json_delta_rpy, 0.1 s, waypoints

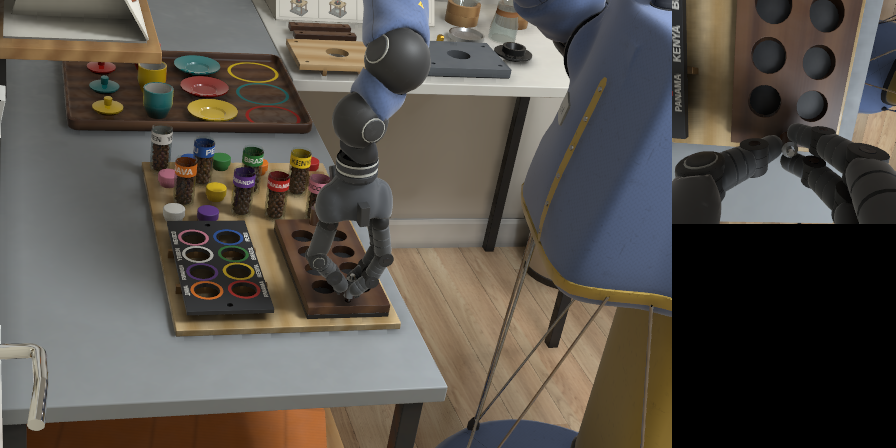R 528 306 72, -8 -2 -100, -96 -25 8, 0, tips 0 -13 175, 15 13 177, -15 7 177. Base. Camera 727 1701 960, -10 -86 -49, -99 4 13

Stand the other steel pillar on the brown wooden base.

{"arm": {"position": {"x": 0.2, "y": -0.2, "z": -6.8}, "rotation": {"roll": 0.3, "pitch": -0.4, "yaw": -0.2}, "thumb": {"thumb_x": 0.0, "thumb_y": 5.9, "thumb_z": -2.9}, "index": {"index_x": 0.0, "index_y": -5.5, "index_z": -2.4}, "middle": {"middle_x": 0.0, "middle_y": -3.3, "middle_z": -1.6}}, "base": {"forward": 0.0, "left": 0.4, "turn_left": 0.0}}
